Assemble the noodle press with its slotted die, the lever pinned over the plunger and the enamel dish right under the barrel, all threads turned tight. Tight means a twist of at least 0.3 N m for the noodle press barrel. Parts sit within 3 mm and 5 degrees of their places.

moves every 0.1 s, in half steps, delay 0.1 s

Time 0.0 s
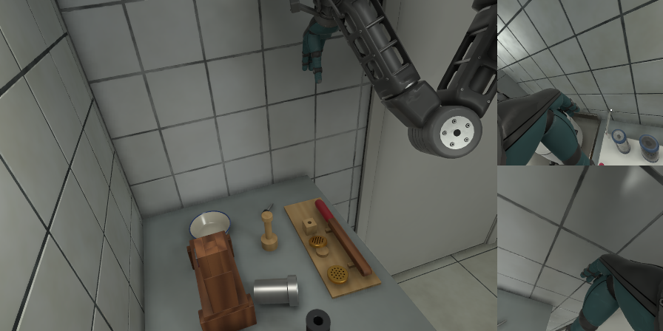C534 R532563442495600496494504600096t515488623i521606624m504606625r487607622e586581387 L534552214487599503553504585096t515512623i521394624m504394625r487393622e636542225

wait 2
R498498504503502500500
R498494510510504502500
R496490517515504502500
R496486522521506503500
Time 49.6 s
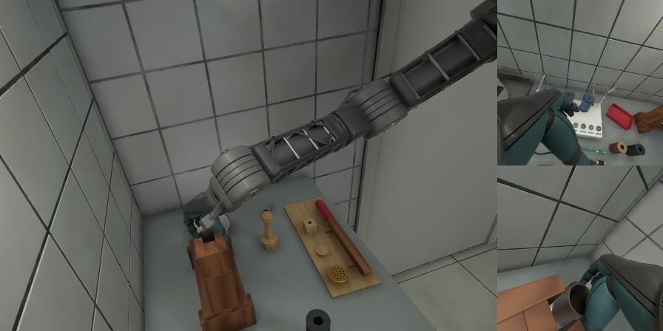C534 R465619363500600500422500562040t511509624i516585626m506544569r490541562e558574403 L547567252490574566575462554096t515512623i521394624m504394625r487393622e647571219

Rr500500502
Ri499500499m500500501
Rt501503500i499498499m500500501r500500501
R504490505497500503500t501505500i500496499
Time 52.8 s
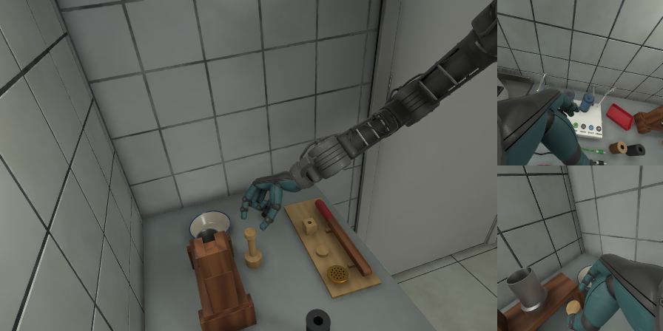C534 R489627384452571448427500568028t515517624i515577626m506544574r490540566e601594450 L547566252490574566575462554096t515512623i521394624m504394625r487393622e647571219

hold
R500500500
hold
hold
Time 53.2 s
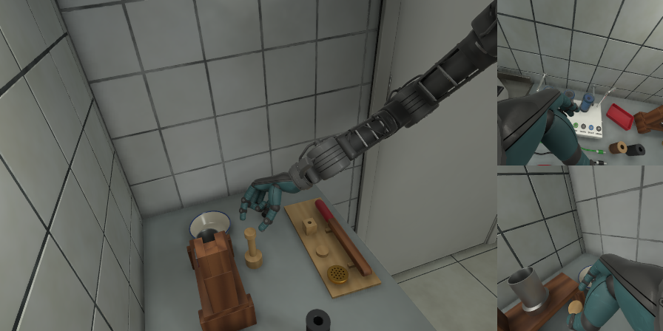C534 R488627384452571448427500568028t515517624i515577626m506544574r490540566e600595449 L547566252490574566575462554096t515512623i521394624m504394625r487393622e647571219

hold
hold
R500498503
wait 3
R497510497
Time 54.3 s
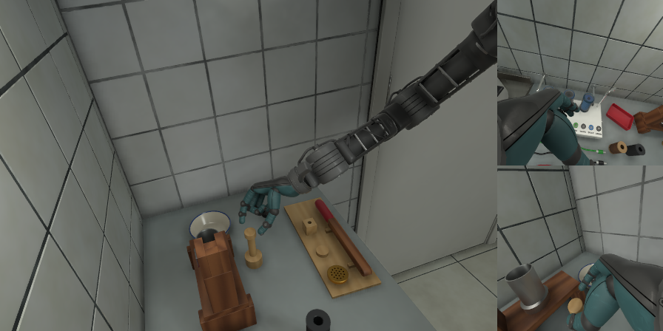C534 R487630383452571448427500568028t515517624i515577626m506544574r490540566e600596448 L547567252490574566575462554096t515512623i521394624m504394625r487393622e647571219

R496516495t500506500i500494499
R497510497498500501500
R499506498i500494500
Rt500504500i500496500
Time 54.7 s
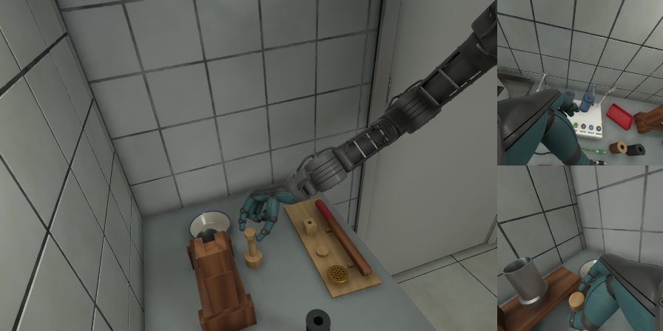C534 R487634382452570448427500568022t515521624i515573625m506544574r490540566e600597445 L547567252490574566575462554096t515512623i521394624m504394625r487393622e647571219

R500500500502500499500t500503500i500496500
Rt500503500i500495500
Rt500504500i500495500
Rt500504500i500495500
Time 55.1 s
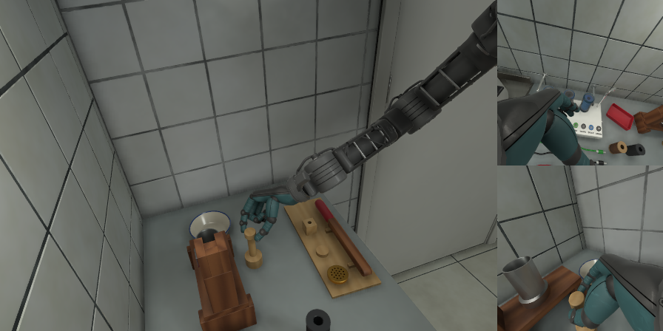C534 R486634382452571448427500568016t515525624i515568625m506544574r490540566e600597445 L547567252490574566575462554096t515512623i521394624m504394625r487393622e647571219

Rt500499500i500499500
R500498500t500505498i501493498m500500499r500500499
R500492500t501512497i502487496m500500497r500500497
R500484500t501518495i502484495
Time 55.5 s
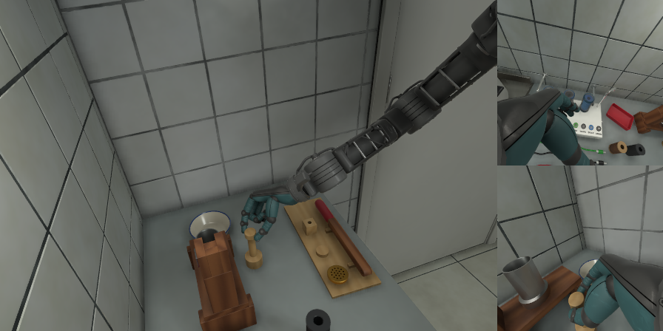C534 R487634382452571448427500568014t515526624i515566625m506544574r490540566e600597445 L547567252490574566575462554096t515512623i521394624m504394625r487393622e647571219

R497464500m500500497r500500497e491488511
R495444497i502484495m500500497r500500497e482484513
R489422494m500500497e475482511
R486408491m500500497r500500497e470482505
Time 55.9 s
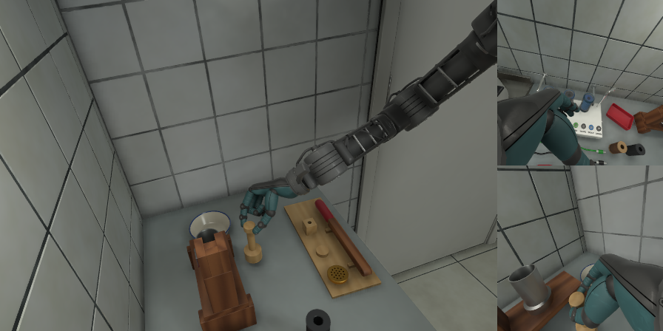C534 R486627382452571448427500568012t515527624i515564625m506544570r490541562e598595447 L547566252490574566575462554096t515512623i521394624m504394625r487393622e647571219

R482402489m500500497r500500497e465482499
R480402486e459482493
R475402484m500500497r500501497e453482486
R472404480e447482480
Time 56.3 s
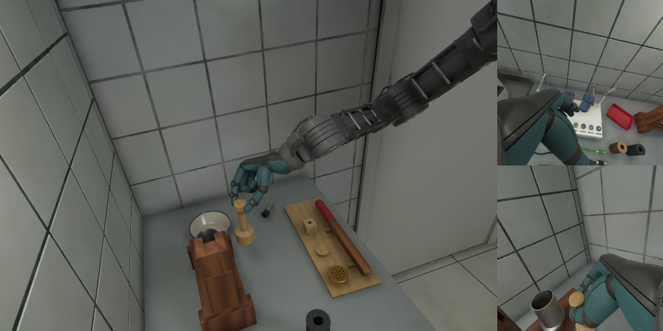C534 R483608380452571448427500568012t515527624i515564625m507544567r490541559e591592447 L547567252490574566575462554096t515512623i521394624m504394625r487393622e647571219

R464414471m500500497e444482467
R457428463m500501498r500501499e442482455
R454454457
R457480455
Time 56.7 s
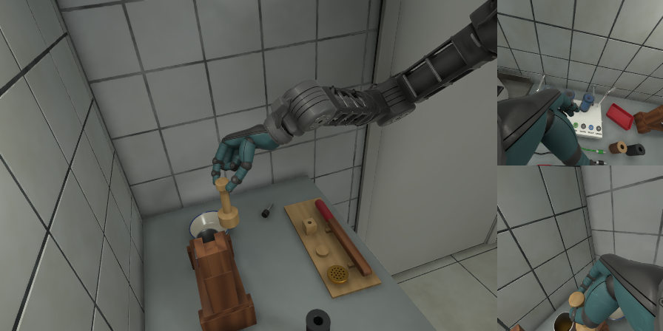C534 R476590374452571448427500568012t515527624i515564625m507544563r490542556e580588440 L547566252490574566575462554096t515512623i521394624m504394625r487393622e647570219

R464498459
R471504467
R480504480
R489504488
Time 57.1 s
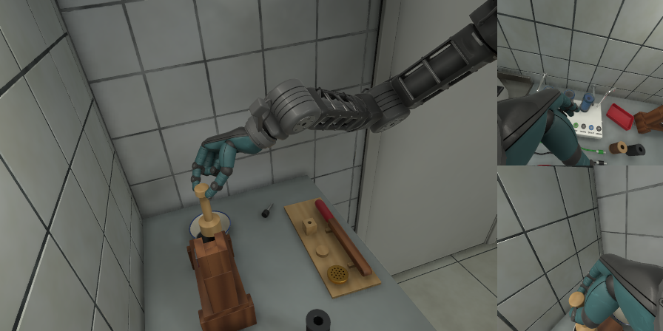C534 R468587366452571448427500568012t515527624i515564625m507545563r490542556e573587430 L547567252490574566575462554096t515512623i521394624m504394625r487393622e647571219

R496502495
hold
hold
R498504501
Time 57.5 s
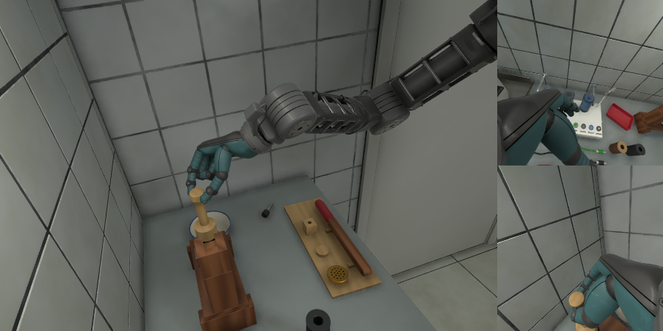C534 R466588364452571448427500568012t515527624i515564625m507545563r490542556e572587428 L547567252490574566575462554096t515512623i521394624m504394625r487393622e647571219

R498508501
R498516501
R500524503
R501538502
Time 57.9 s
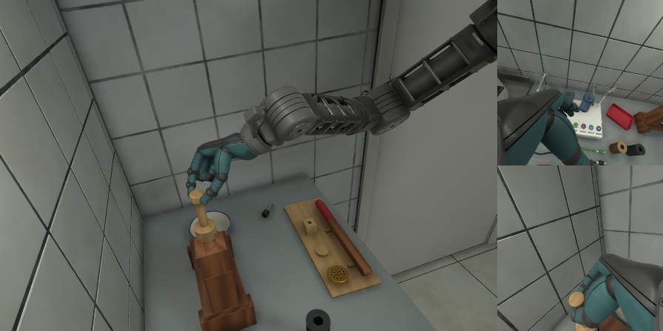C534 R466590364452571448427500568012t515527624i515564625m507545563r490542556e572587429 L547567252490574566575462554096t515512623i521394624m504394625r487393622e647571219

R500548500e511510504
R500560500e514510504
R498564501e514512501
R502558499
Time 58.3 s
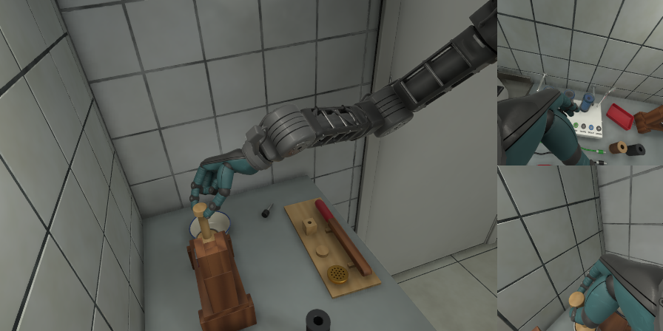C534 R466599365452571448427500568012t515527624i515564625m507545563r490542556e575589429 L547566252490574566575462554096t515512623i521394624m504394625r487393622e647571219

R502546499
R500528500
R498516501t502513497i502488497r500501500
R498504501t501504499i501496499r500501500
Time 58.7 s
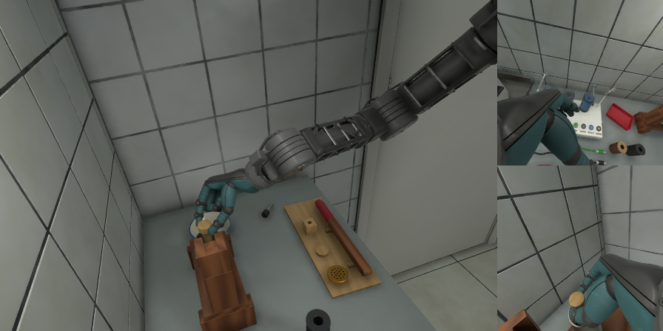C534 R466609364452571448427500568012t515527624i515564625m507545563r490542556e577591429 L547567252490574566575462554096t515512623i521394624m504394625r487393622e647571219

Rt500499500i500501500r500499500
R500500500t500497500i500503500r500499500
Rt500495500i500505500
Rt500492500i500508500m500499505r500499504
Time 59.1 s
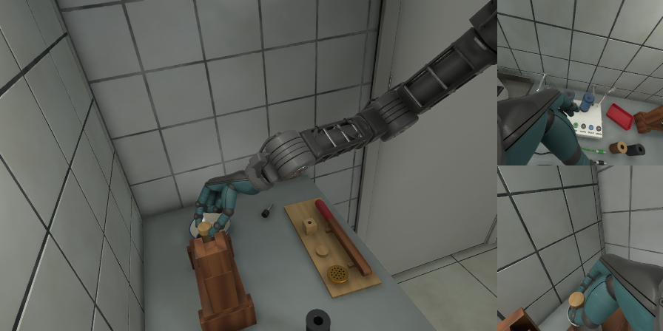C534 R466610365452571448427500568016t515525624i515567625m507545563r490542556e578592429 L547567252490574566575462554096t515512623i521394624m504394625r487393622e647571219

Rt500495500m500498507r500498506
Ri500504500m500498508r500499508
Rm500500506
Rm500501504r500500504
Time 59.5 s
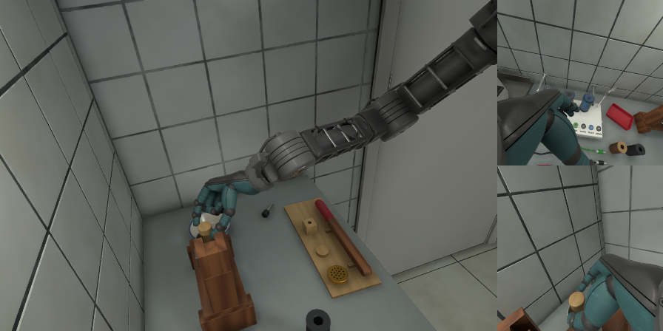C534 R466610365452571448427500568024t515519624i515574625m507543571r490540563e578592429 L547567252490574566575462554096t515512623i521394624m504394625r487393622e647571219

hold
hold
R507482508m500500501
R512466514
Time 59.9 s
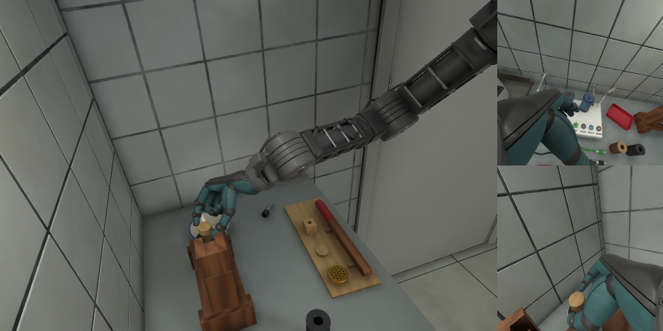C534 R466610365452571448427500568025t515519624i515574625m507544573r490540566e578592429 L547567252490574566575462554096t515512623i521394624m504394625r487393622e647571219

R515458517
R513462515
R509474511
hold
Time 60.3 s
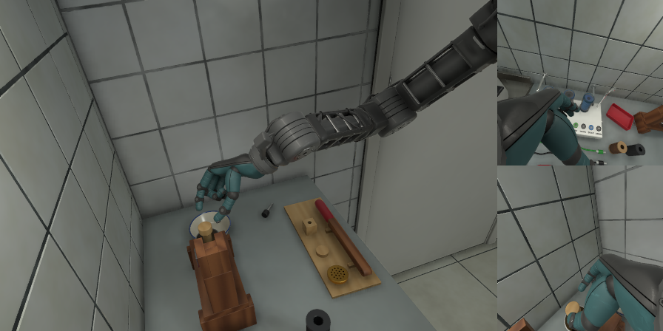C534 R469601368452571448427500568025t515519624i515574625m507544574r490540566e578591432 L547567252490574566575462554096t515512623i521394624m504394625r487393622e647571219

hold
hold
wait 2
Rt500497501i500505501m499500504
Rt500487502i503515502m498505523
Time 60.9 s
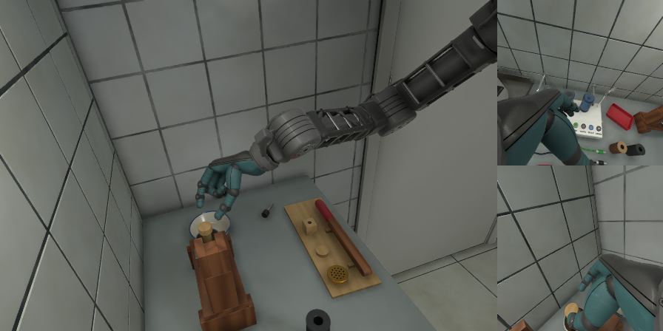C534 R469601368452571448427500568025t515519624i515575625m507544574r490540566e578590433 L547567252490574566575462554096t515512623i521394624m504394625r487393622e647571219

Rt500477501i505523501m498528544
Rt500474498i506521499m501552545
Rt500481497i504515497m502552528
Ri504508498m500538508
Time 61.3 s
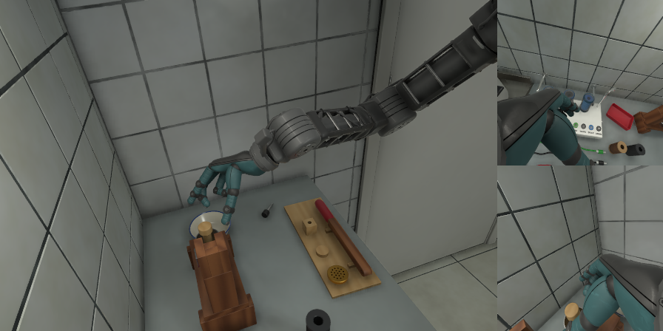C534 R469601368452571448427500568079t515495625i521600626m506579623r490540566e578590433 L547567252490574566575462554096t515512623i521394624m504394625r487393622e647571219

Rm500518500
hold
hold
R508504503504498499500t500506501i500496501m500497500
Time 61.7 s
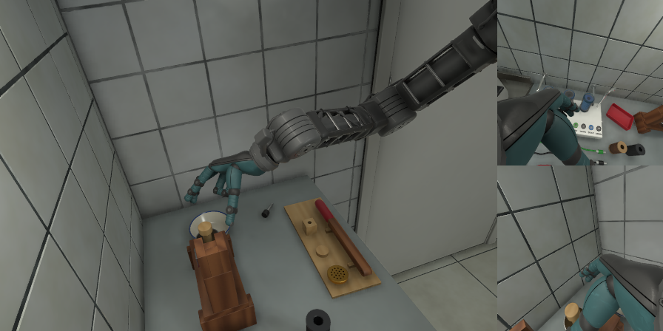C534 R469601368452571448427500568096t515488623i524605624m506606626r490540566e578590433 L547567252490574566575462554096t515512623i521394624m504394625r487393622e647571219

R518510505510494496500t500517501i500486501m500489500
R535520509520488496500i500486501m500489500e509492532
R547526514526484493500t500513500i500489500m500489500e513488542
R554532516530482492500t500513500i500490500m500489500e514488543
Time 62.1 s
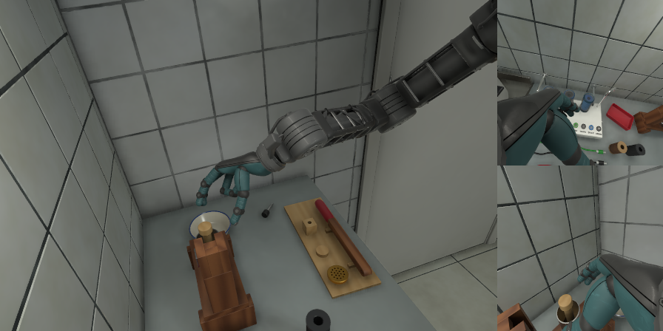C534 R474604370457577453423495563075t515504624i524592626m506595626r490540566e579590436 L547566252490574566575462554096t515512623i521394624m504394625r487393622e647571219

R559536515532480491500t500515500i500489500m500488500
R559536515535480491500t500509500i500490500m500488500
R559536515535480491500t500504500i500489500m500488500
R557536514533480492500t500502500i500495500m500489500
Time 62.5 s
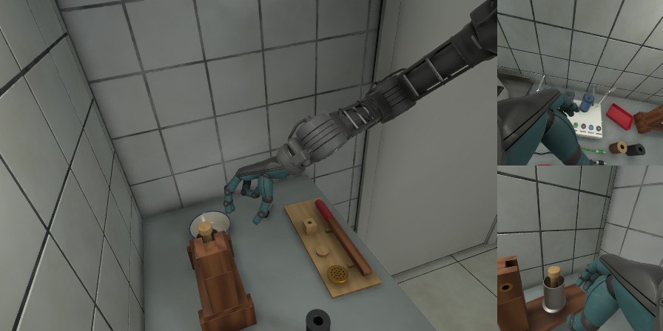C534 R487612374467589468414486550048t515517624i524579626m506581626r490540566e583588445 L547567252490574566575462554096t515512623i521394624m504394625r487393622e647571219

R557536516532480491500i500494500m500494500
R557536516533480489500t500503500m500497500
R559536515535480491500t500499500
R559536515535480491500t500505499i500496499m500496499r500500499e507486523
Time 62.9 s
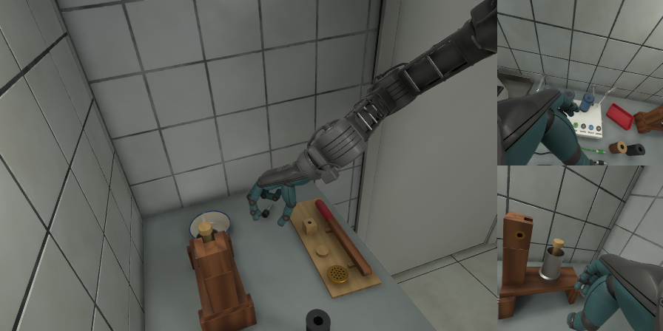C534 R499620378476596486407482533039t515519624i524573626m506573626r490540566e586585451 L547567252490574566575462554096t515512623i521394624m504394625r487393622e647571219

R559536515532480491500t500502500i500500499m500499500r500500501e506486522
R557534516532482491500i500501500e506488519
R559536515535482491500r500500501
R560538514535480491500
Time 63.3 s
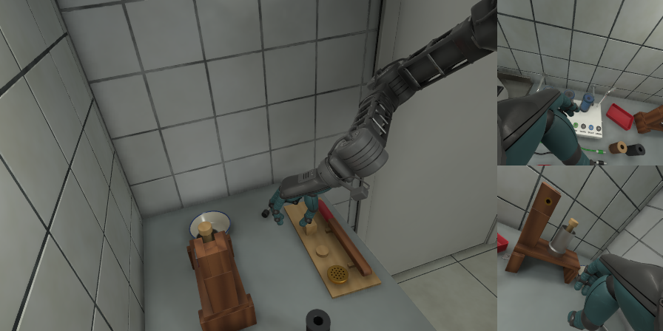C534 R512627382483598507403482515035t515521624i524572625m506572625r490540566e587583455 L547567252490574566575462554096t515512623i521394624m504394625r487393622e647571219

R560538514533480492500
R563538517532480491500
R561536515533480489500
R561538515535480491500
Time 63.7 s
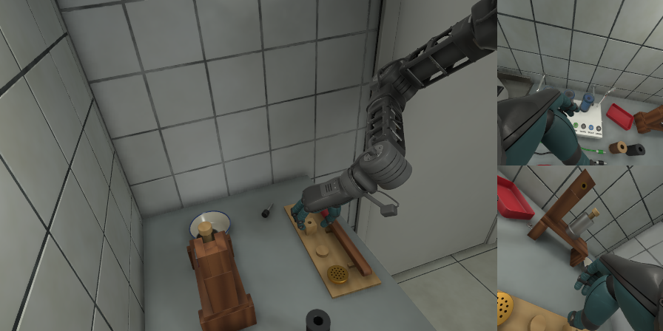C534 R525635386486595529401486497036t515521624i524573626m506572626r490540566e589582457 L547567252490574566575462554096t515512623i521394624m504394625r487393622e647571219

R561538515533482492500
R557534514530484492500
R547528511525486492500
R536522508519488494500e500500500
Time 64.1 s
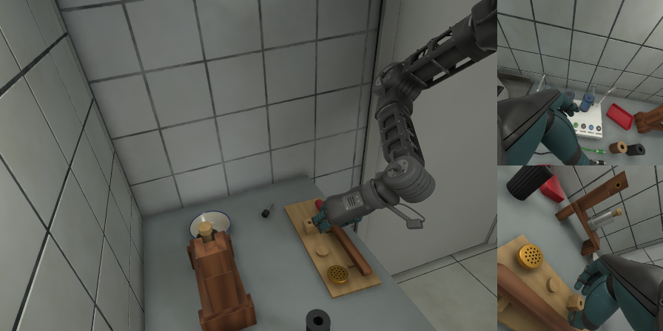C534 R537642390486587548402495482036t515521624i524573626m506572626r490540566e592584458 L547567252490574566575462554096t515512623i521394624m504394625r487393622e647571219

R531518508514490495500
R518512505511494498500
R510508502
R503504500502498499500
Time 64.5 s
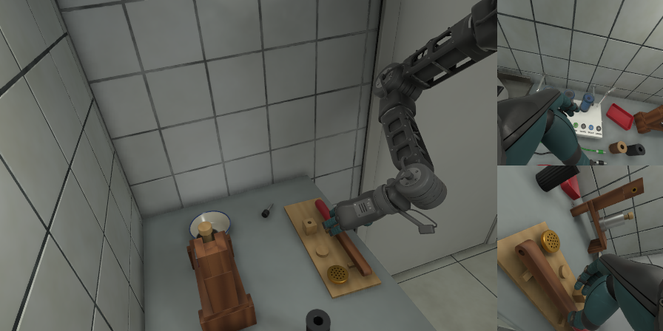C534 R543646391485582556403499475036t515521624i524573626m506572626r490540566e592584458 L547567252490574566575462554096t515512623i521394624m504394625r487393622e647571219

R501500502
hold
hold
R497516503
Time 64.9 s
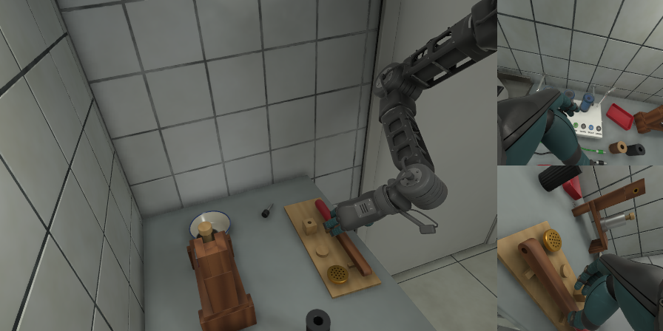C534 R543646392485582556403500475036t515521624i524573626m506572626r490540566e592584458 L547567252490574566575462554096t515512623i521394624m504394625r487393622e647571219

R497530505
R498532507
R498526507t500505500i500494500m500494500
R498516504497502500500
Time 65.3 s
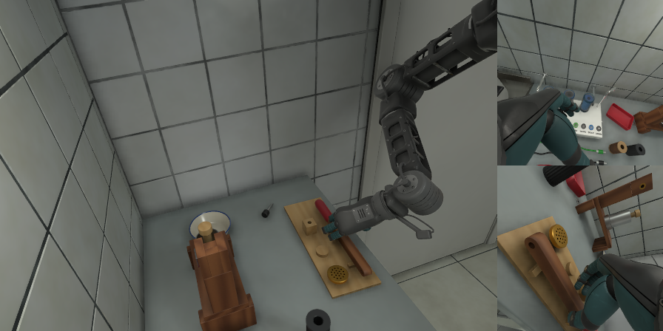C534 R543651393485582556403500475036t515521624i524572626m506572626r490540566e593585457 L547567252490574566575462554096t515512623i521394624m504394625r487393622e647571219

R500508503496502498500t500505500i500494500m500494500
R500502500499500498500t500504500i500494500m500494500
R500500500501500502500t500504500i500494500m500494500
Rt500504500i500494500m500494500
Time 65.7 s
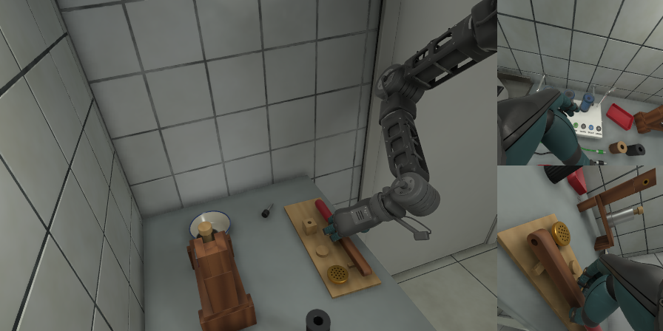C534 R542653393486582555403500475022t515527624i524564626m506564626r490540566e594585458 L547567252490574566575462554096t515512623i521394624m504394625r487393622e647571219

Rt500504500i500494500m500494500
Rt500499500i500493500m500499499
Rt500506499i499497499m500497498r500500499
R500500500t501512497i499496498m500495497r500500497
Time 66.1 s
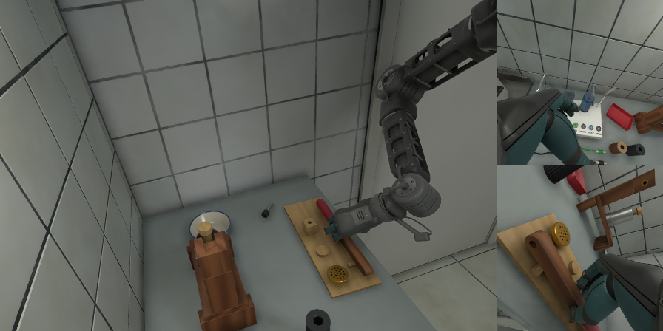C534 R542653393486582555403499476018t515527625i524559626m506560626r490540566e594585457 L547567252490574566575462554096t515512623i521394624m504394625r487393622e647571219

R500494500t502518495i498496497m500493497
R497484500i499494497r500500497
R484466500500504500500i499492497m500492497r500500497
R469452498503508500500r500500497
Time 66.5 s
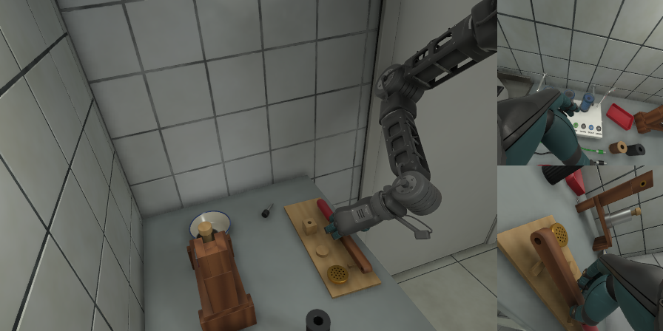C534 R542651393486582555403500476015t515530624i524560625m506560625r490540563e593585458 L547567252490574566575462554096t515512623i521394624m504394625r487393622e647571219

R445442498503510500500r500500497
R425438497503512500500
R409440500503512500500i498492498r500501497e455492473
R402444498503510500500e451490469
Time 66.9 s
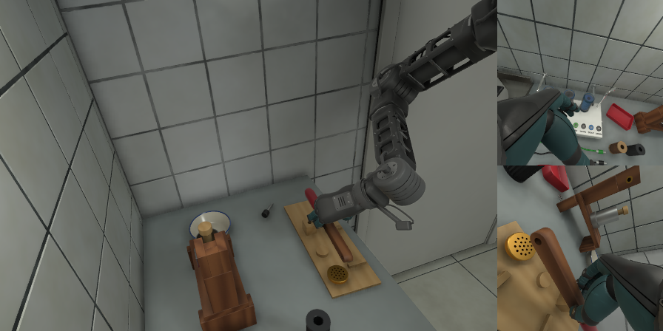C534 R530638393490581558401500484015t515530624i525560625m507560625r490540560e589584455 L547567252490574566575462554096t515512623i521394624m504394625r487393622e647571219

R400446498503510500500e454490466
R401446499503508500500r500501498e456490462
R402446498503508500500e454490460
R401446497504508502500e452488454
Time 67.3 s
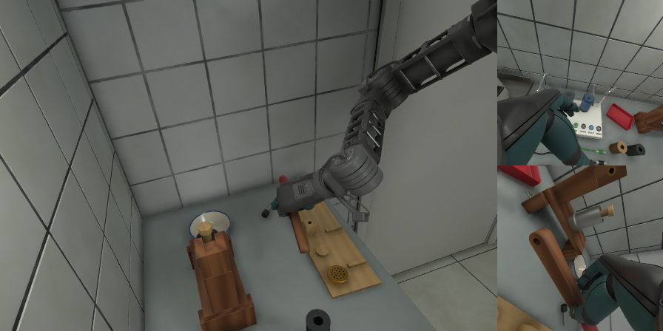C534 R509627393495580560400500490015t515529624i524560626m507560625r490542557e579582448 L547566252490574566575462554096t515512623i521394624m504394625r487393622e647570219

R403444492504510502500e451484450
R404442488501510502500
R408440483501508502500r500501499
R411440477503508500500
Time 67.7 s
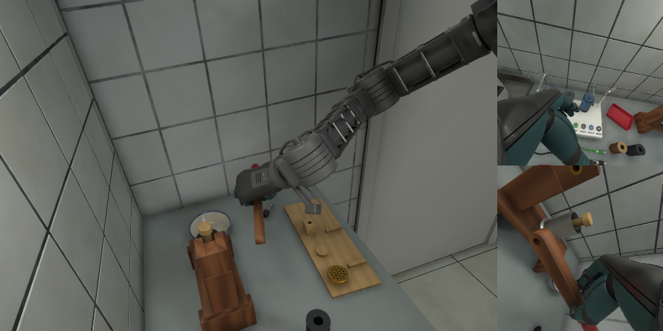C534 R489615391499579562400500498015t515530624i524560626m507560625r490542556e568579437 L547567252490574566575462554096t515512623i521394624m504394625r487393622e647571219

R422446472503508500500
R435456469503508500500
R451466471503506503500
R460474476
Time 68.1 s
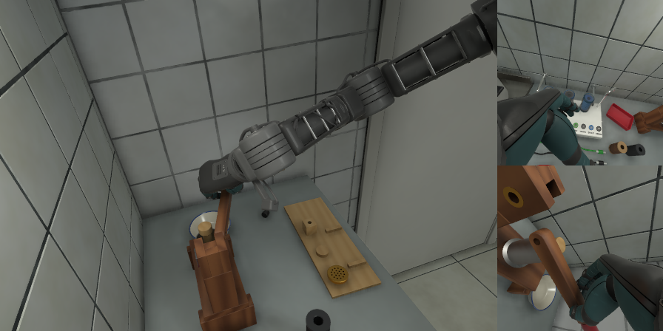C534 R474605385503577563400501504015t515530624i524560626m507560625r490543555e559573422 L547567252490574566575462554096t515512623i521394624m504394625r487393622e647571219

R474484486501502502500
R486490493
hold
hold
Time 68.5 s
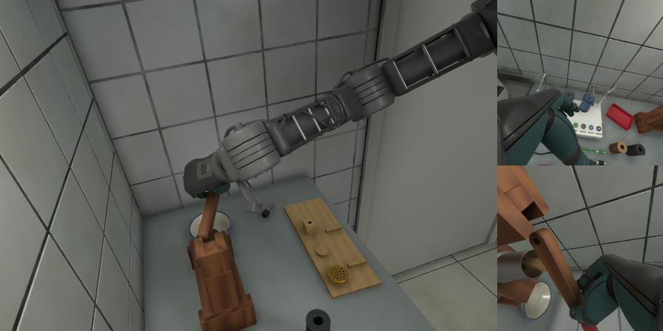C534 R469602382503577564400500505015t515530624i524560626m507560625r490543555e556569415 L547567252490574566575462554096t515512623i521394624m504394625r487393622e647571219

hold
R500500500
hold
R503502495504498499500
R505506490507496499500
R507504486506498500500
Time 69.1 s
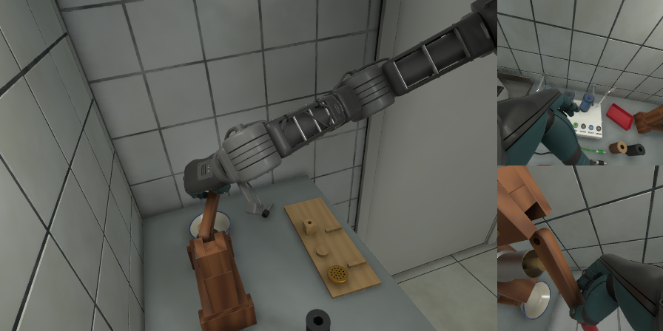C534 R469602382503576565400500504015t515530624i524560626m507560625r490543555e555569414 L547567252490574566575462554096t515512623i521394624m504394625r487393622e647571219

R508502485
R511500491
R511500498500498500500
R505500503500494500500
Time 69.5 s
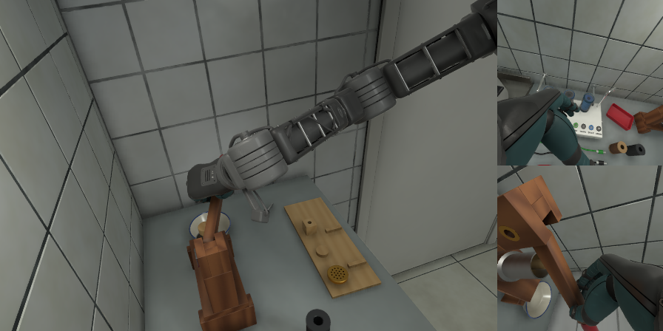C534 R471602380502575566400499504015t515530624i524560626m507560625r490543555e556570413 L547566252490574566575462554096t515512623i521394624m504394625r487393622e647571219

R498500501500488500500
R486500499500480500500
R478500496500474500500e499492523
R474500491500472500500
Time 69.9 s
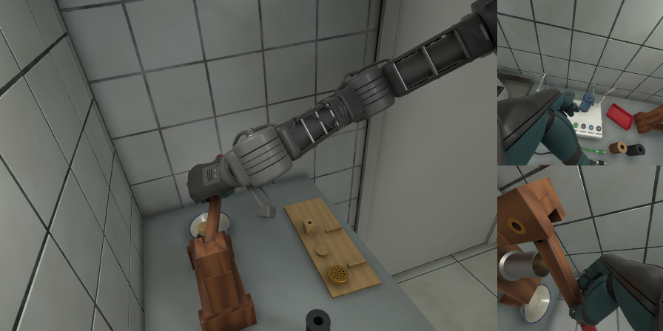C534 R469603380495575566400499493015t516530624i524560626m507559625r490543555e556571416 L547567252490574566575462554096t515512623i521394624m504394625r487393622e647571219

R474500488500472500500
R478502482499474498500
R481502479497480500500
R487504477496484498500
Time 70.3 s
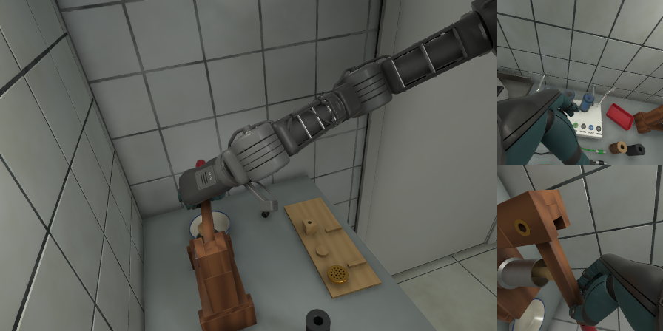C534 R464603376483575564403500474015t516530624i524560626m507559625r490543555e556569419 L547567252490574566575462554096t515512623i521394624m504394625r487393622e647571219

R492504475496488498500
R497504479494494500500
R501504483494498500500
R502504490
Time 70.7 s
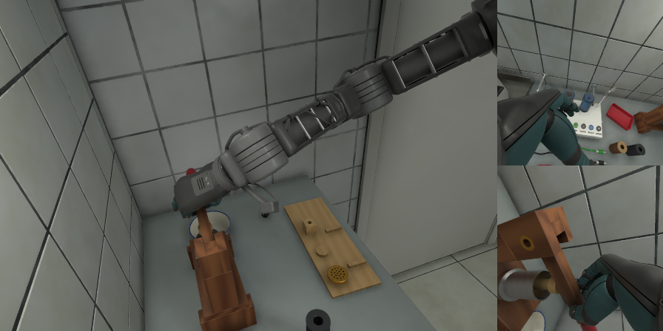C534 R462604372479577560405500468015t516530624i524560626m507559626r490543555e556569418 L547567252490574566575462554096t515512623i521394624m504394625r487393622e647571219

hold
hold
hold
R500502500497500500500
R500504500493500498500t500512497i499494498m499494497
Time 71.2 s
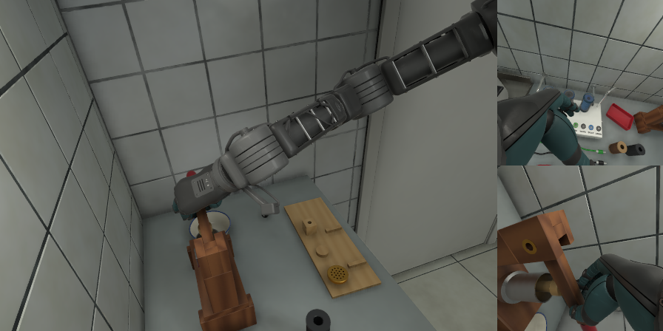C534 R462604371479578560405500468015t516530624i524560626m507559626r490543555e556570417 L547567252490574566575462554096t515512623i521394624m504394625r487393622e647571219

R500504500t500504499i500498499m500498499
Rt500499500i500501500m500501500
Rt500497500i500503500m500503500
Rt500495500i500505500m500505500
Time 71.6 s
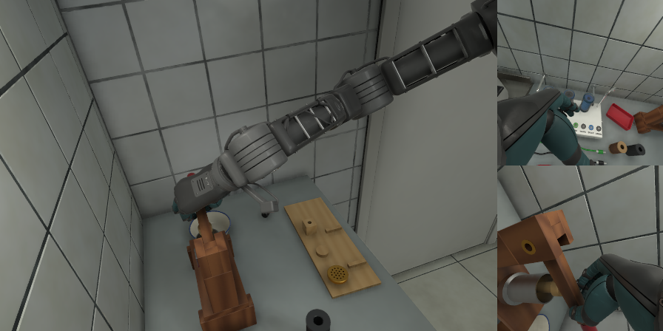C534 R462605371480579557405499468018t516528625i524561626m507561626r490543555e556570418 L547567252490574566575462554096t515512623i521394624m504394625r487393622e647571219

Rt500490500i500512500m500512500r500498505
Rt500495500i500509500m500509500r500499505
Rt500498500r500499505
Rt500502500r500499506
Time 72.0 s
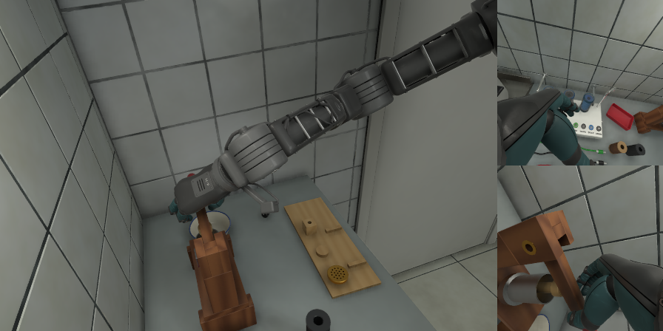C534 R462605371480579557405499468036t515521625i524571626m507571626r490542560e556570418 L547567252490574566575462554096t515512623i521394624m504394625r487393622e647571219

hold
R500496500r500499504
R502480493
R504462489503500500500r500500501
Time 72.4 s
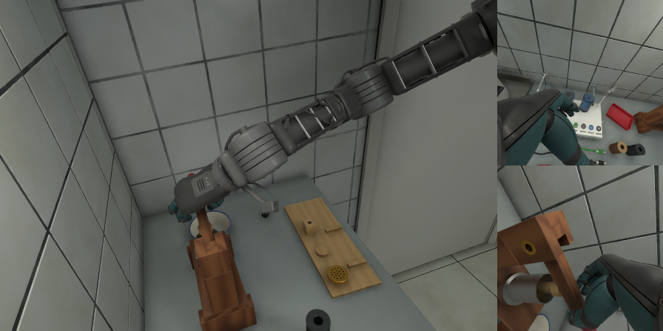C534 R463604371480579557405499468034t516522625i524572626m507571626r490540565e556570418 L547567252490574566575462554096t515512623i521394624m504394625r487393622e647571219

R505454485504500502500
R505456485504500502500
R503472492
R500488497
